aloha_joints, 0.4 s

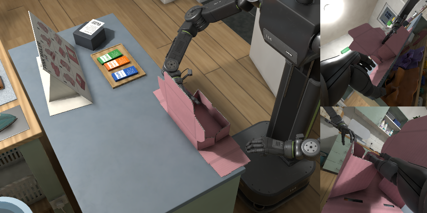R joints 42 43 -64 85 129 -41 -71, 498 -73 877, -3 55 -83, 34 79 51, 41, tips 58 74 73, 29 122 78, 5 132 82, -20 124 79, -41 104 68. L joints -27 68 -8 117 160 -15 -113, 401 240 892, 43 -42 -80, -54 58 -61, 55, tips 13 -5 104, 18 -73 105, 3 -73 105, -10 -74 102, -23 -75 91. Torso joints 755. Base. Camera 1077 807 2089, -30 -59 -75, -87 50 -5
[-0.478, 1.184, -0.147, 2.049, 2.798, -0.264, -1.978, 0.68, 0.013, -0.005, 0.104, 0.018, -0.073, 0.105, 0.003, -0.073, 0.105, -0.010, -0.074, 0.102, -0.023, -0.075, 0.091, 0.737, 0.759, -1.110, 1.487, 2.259, -0.713, -1.235, 0.51, 0.058, 0.074, 0.073, 0.029, 0.122, 0.078, 0.005, 0.132, 0.082, -0.020, 0.124, 0.079, -0.041, 0.104, 0.068, 0.755, 0.000, 0.000, 0.000]

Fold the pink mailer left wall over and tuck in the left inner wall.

[-0.595, 0.581, 0.099, 1.902, 2.594, -0.555, -2.113, 0.68, 0.013, -0.005, 0.104, 0.018, -0.073, 0.105, 0.003, -0.074, 0.105, -0.010, -0.074, 0.102, -0.023, -0.075, 0.091, 0.716, 0.745, -1.100, 1.459, 2.277, -0.727, -1.264, 0.57, 0.062, 0.068, 0.075, 0.028, 0.122, 0.079, 0.004, 0.131, 0.083, -0.020, 0.124, 0.078, -0.043, 0.101, 0.072, 0.754, 0.000, 0.000, 0.000]
